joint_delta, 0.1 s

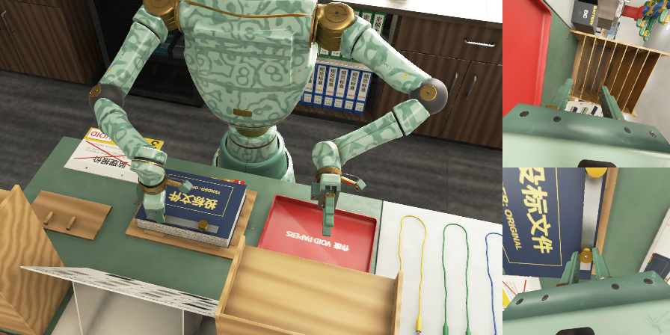R joints 68 23 -65 79 101 -119 164, 543 -141 79, 0 0 -100, 97 26 0, 24. L joints 81 60 -117 120 -3 -86 52, 541 301 143, 97 10 -20, 20 1 98, 50. Torso joints 325. Base. Camera 1254 254 1147, -65 -13 -75, -20 98 0

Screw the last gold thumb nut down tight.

R500501498500501502517476 L500500500501500500500500 B500500500
